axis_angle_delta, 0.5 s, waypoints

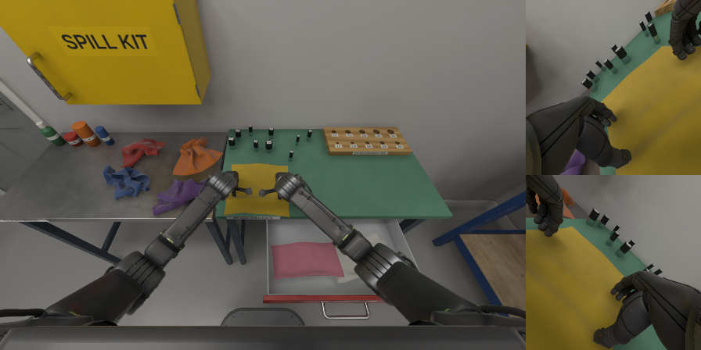R 560 -62 851, 6 0 -100, 100 0 6, 57, tips 13 5 105, 18 75 106, 3 73 105, -11 74 102, -23 75 92. L 567 108 849, 5 1 -100, -100 0 -5, 47, tips 13 -11 105, 17 -71 106, 3 -71 105, -11 -73 103, -23 -74 92. Base. Head 0 52. Camera 129 0 1496, 61 0 -79, 0 -100 0

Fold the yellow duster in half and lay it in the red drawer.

right position: 2.0 -0.6 -1.0; rotation: -0.01 1.00 -0.02 2.4; gripper: 5.4; thumb: 0.1 0.1 0.0; index: 0.0 -0.2 0.0; middle: 0.0 0.0 -0.1; ring: 0.0 0.0 0.0; little: 0.0 0.1 0.0
left position: 2.0 -0.6 -1.0; rotation: -0.02 1.00 0.01 2.0; gripper: 5.4; thumb: 0.0 0.5 0.0; index: 0.0 -0.2 0.0; middle: 0.0 -0.3 0.1; ring: 0.0 0.0 0.0; little: 0.0 -0.1 0.0
base: 0.0 0.1 0.0
head: -0.7 0.0
